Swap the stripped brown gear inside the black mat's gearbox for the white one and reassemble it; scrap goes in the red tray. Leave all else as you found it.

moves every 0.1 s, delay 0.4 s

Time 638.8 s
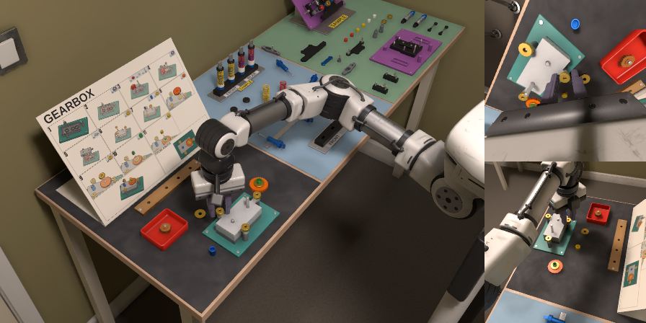C545 R488727435500600500406500465024e557685492

R500500500500466500500e500500500
R500500500500489500500
R500499500500519500500
R500499500500543500500e501496500
R500499500500554500500e502492500
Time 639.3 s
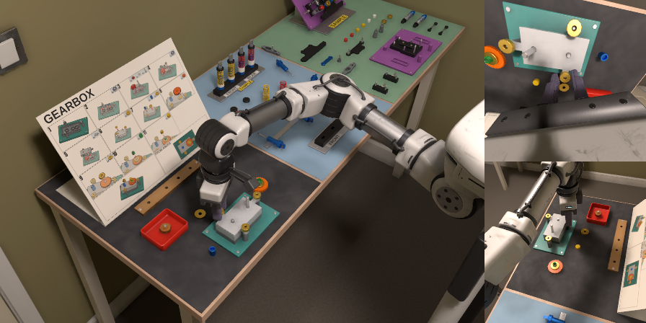C545 R488727435500600501481501402024e557684491

R500499500500556500500
R500499500500557500500e502492500
R500499500500557501500
R500499500500556501500e502491500
R500499499500556500500
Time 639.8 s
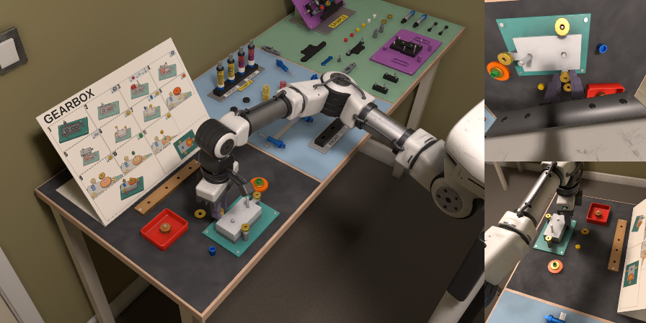C545 R488727436501600500444501417018e557682491

R500499499500556500500e502490499
R499499499500556501500
R499499499500557501500e502488498
R499499500500557501500
R499499500500556501500e502489498
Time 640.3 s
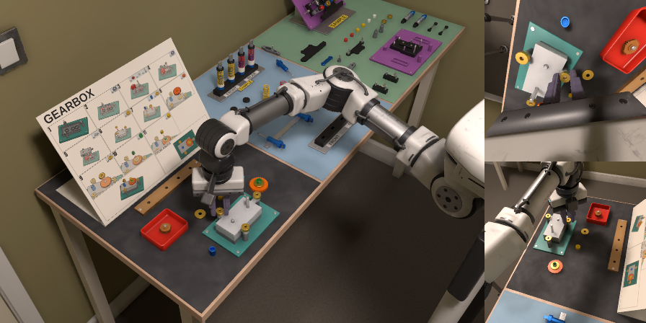C545 R489727436501600500400501507018e558678492

R499499500500556501500
R499499500500556501500e502487497
R499499500500556501500
R498499500500557501500e502486496
R499499500501557500500e500495498
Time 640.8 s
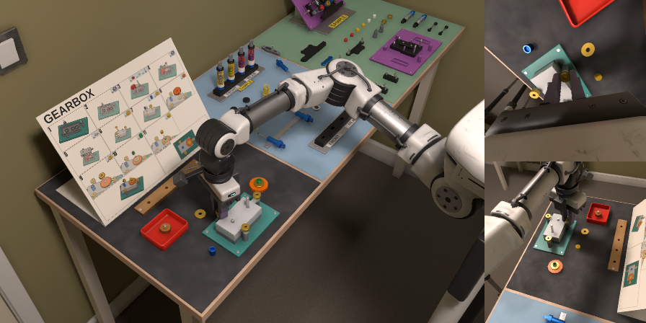C545 R489727436501600500456500590018e560673491

R499499500501556500500
R499499500500556501500
R499499500500557501500e500500500
R499499500500557500500e499504501
R499499500500556500500
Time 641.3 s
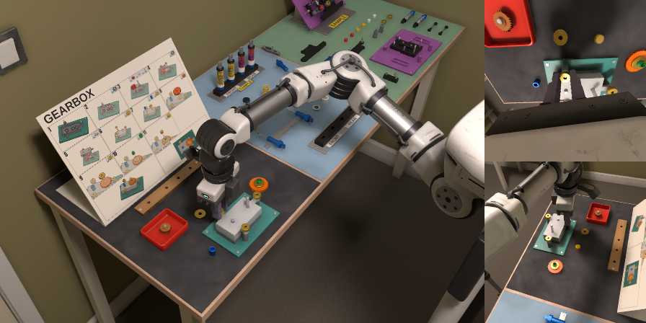C545 R489727435501600500556500583018e560668490

R499499500500553501500
R499499500500534501500e502491497
R499499500500514500500
hold
hold
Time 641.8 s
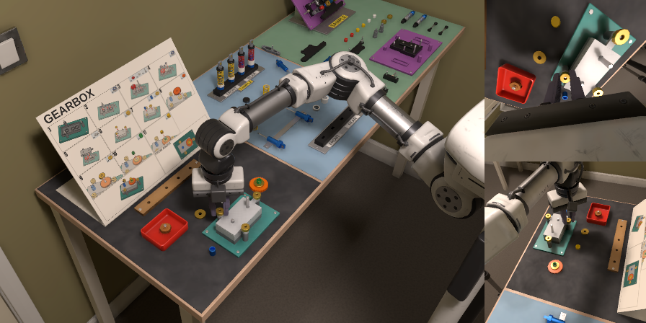C545 R489727436501600500600499495017e560668490

R499499500500501501510
R499499500500501501509
hold
hold
hold
R500500500500500500500
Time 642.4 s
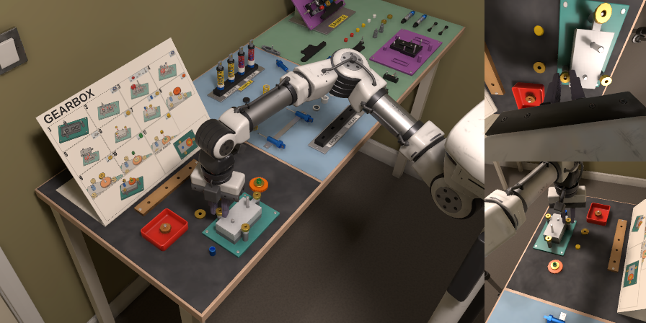C545 R489727436501600500594500465017e561665489

hold
hold
R500490499500494500500
R500482498500485500500
R499484493500469500500
R498492488500455499500e491506495
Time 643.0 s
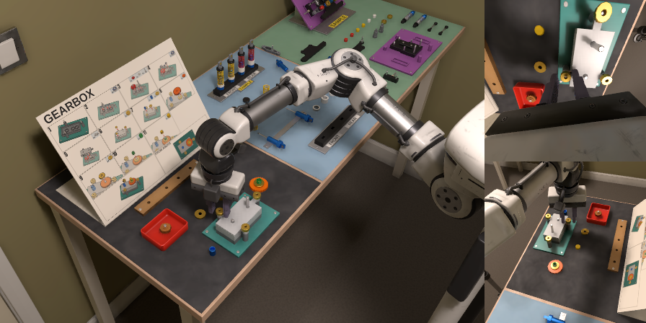C545 R488727436500600500594500465026e561665489

R497499484500448499500e489509494
R496502483500446500500e488512494
R496505484500446500500e488514494
R497507485500447500500e489513494
R497507484500446500500e489512493
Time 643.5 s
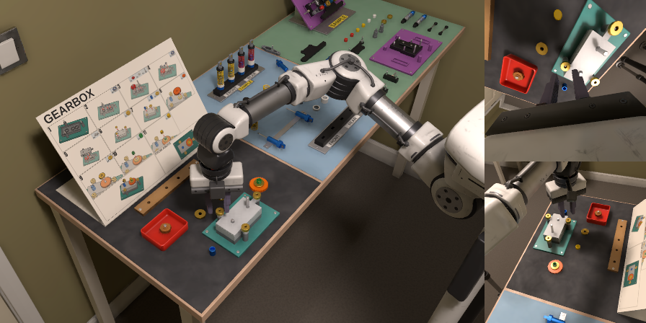C545 R488721432501600500599499517026e559666488

R497508485500446500500e489513493
R497509485500446500500e489514493
R497510486500446500500e490513493
R498511487500446500500e491512493
R498512489500447500500e492512494
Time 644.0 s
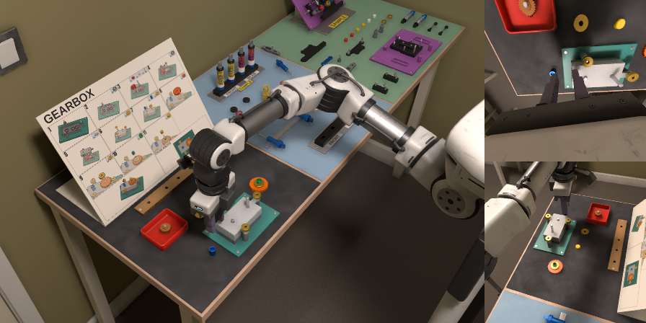C545 R486724423500600500539500592026e553673484

R498513491500451500500e493513495
R498513494500458500500e495512497
R500510497500474500500e498507499
hold
hold
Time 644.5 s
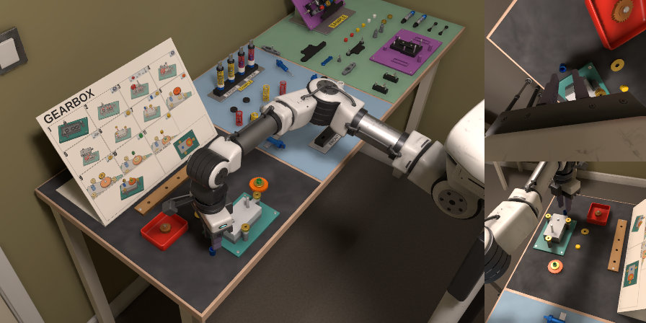C545 R485730416500600500444500583026e548680480

R500499500500500500500
hold
hold
hold
R499504500
R499508501
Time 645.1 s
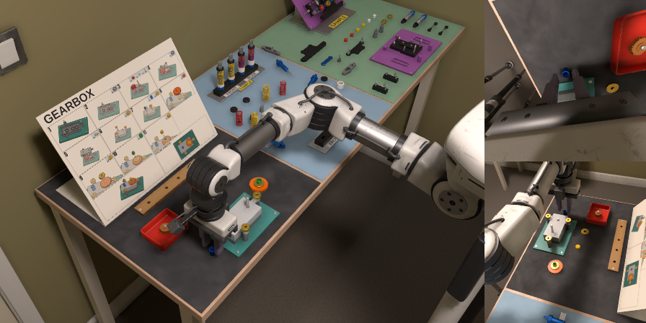C545 R485733415500600500421500562026e547683480

R499508500
R500505500
hold
R500501500
R500501500500500500473
hold
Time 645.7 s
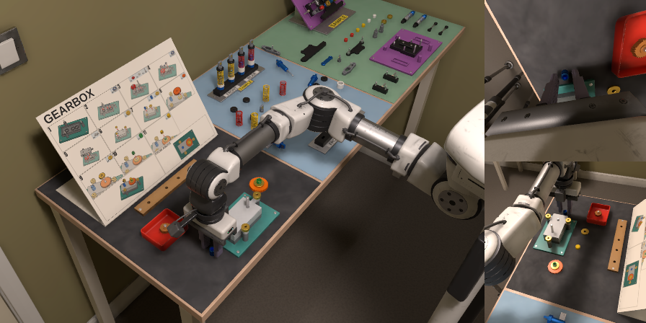C545 R484735415500600500421500562026e547684480

hold
hold
hold
hold
hold
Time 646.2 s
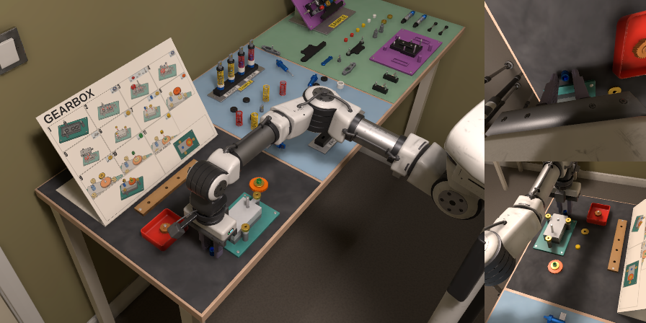C545 R484736415500600500421500562026e547685480

hold
R503489503
R507479508
R512472515
R517470521e517484516
R520471524e521484519
R520476524e521488518
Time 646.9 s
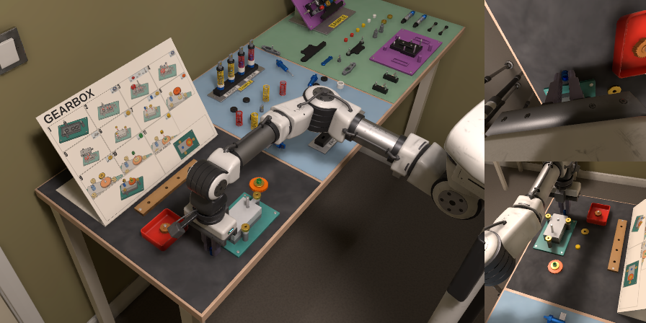C545 R485734416500600500421500562013e547684480

R515487519
R510496512
R505500505
R501501502
hold
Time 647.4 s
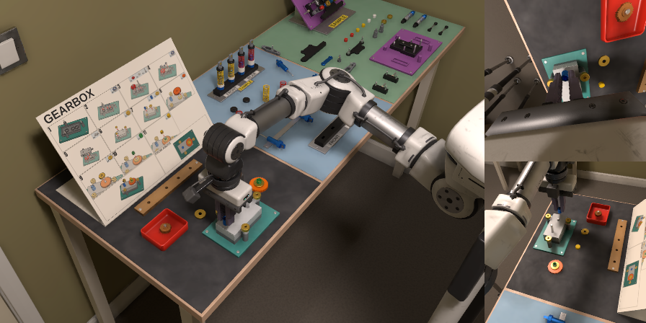C545 R493720426500600500421500562013e556677489

hold
hold
hold
hold
R500507499
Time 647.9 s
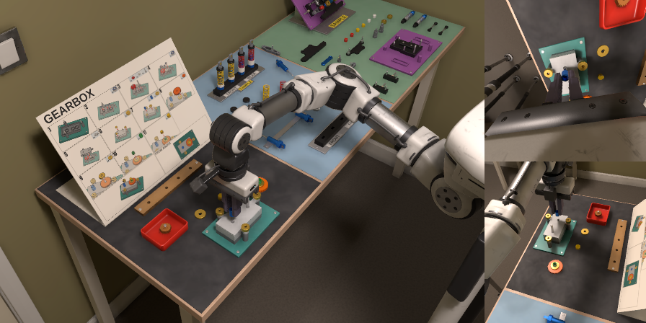C545 R496719430500600500421500562013e559677492

R500513499
R500512500
R500508500
R500507500
R500508500
R500506500
hold
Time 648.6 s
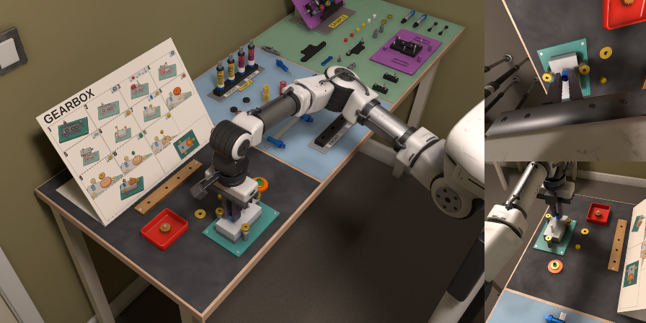C545 R496723430500600500421500562013e559679492

hold
R500507501
R500510501
R500513500
R500516500e500504501
hold
